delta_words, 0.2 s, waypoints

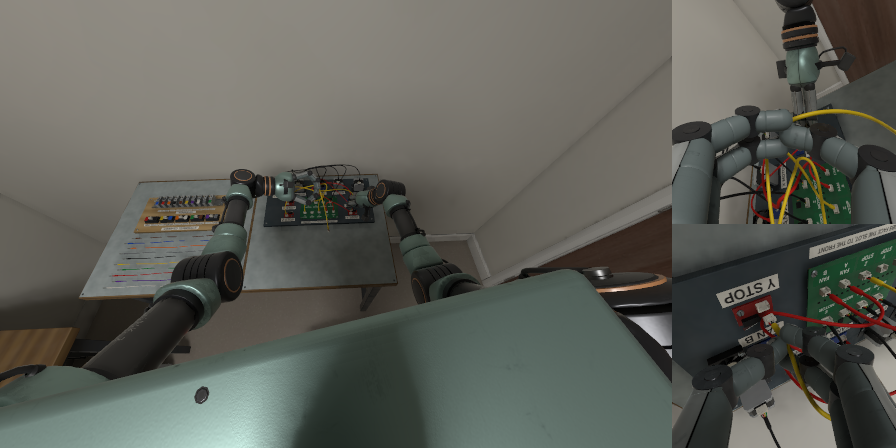R 69 736 525, -42 82 38, -89 -45 0, 0, tips 0 -5 146, 12 5 147, -12 2 146. L -54 580 480, 93 31 21, -3 61 -79, 0, tips 0 5 130, 12 -3 130, -12 -3 131. Base. Camera 812, 0 86 51, 100 0 0

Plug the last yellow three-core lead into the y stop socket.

R left 1 down 5 near 2 cw 3t500507497i500493497m500498498 L near 1t500486489i500512492m500511492 B500500500
